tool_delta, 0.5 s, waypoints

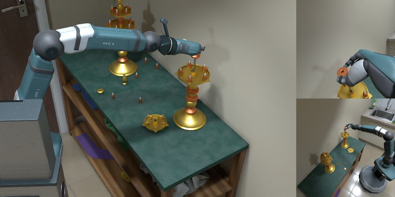R 191 858 1327, 38 53 76, 90 0 -45, 18, tips 16 23 125, 16 68 126, 6 45 63. Base. Camera 1253, 0 65 76, 100 0 0

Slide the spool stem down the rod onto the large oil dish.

R440499537500500500485t504525493i503476492m500500500 B500500500
